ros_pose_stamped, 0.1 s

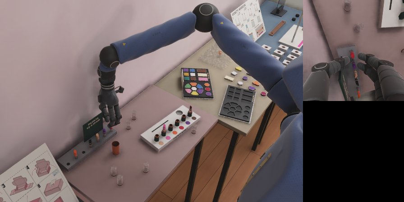R 847 -23 93, -11 12 -99, -94 30 14, 21, tips 0 -23 176, 15 21 178, -15 21 178. Camera 105 819 1211, 39 -64 -66, -83 -56 4
pose: {position: {x: 0.8470, y: -0.0226, z: 0.0928}, orientation: {x: 0.586, y: -0.806, z: -0.081, w: 0.010}}
gripper: {position: 0.0211}
thumb: {thumb_x: 0.0000, thumb_y: -0.0226, thumb_z: 0.1763}
index: {index_x: 0.0152, index_y: 0.0211, index_z: 0.1781}
middle: {middle_x: -0.0152, middle_y: 0.0209, middle_z: 0.1778}

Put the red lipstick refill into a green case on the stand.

pose: {position: {x: 0.8495, y: -0.0209, z: 0.0702}, orientation: {x: 0.585, y: -0.807, z: -0.081, w: 0.010}}
gripper: {position: 0.0210}
thumb: {thumb_x: 0.0000, thumb_y: -0.0227, thumb_z: 0.1763}
index: {index_x: 0.0152, index_y: 0.0210, index_z: 0.1781}
middle: {middle_x: -0.0152, middle_y: 0.0211, middle_z: 0.1778}
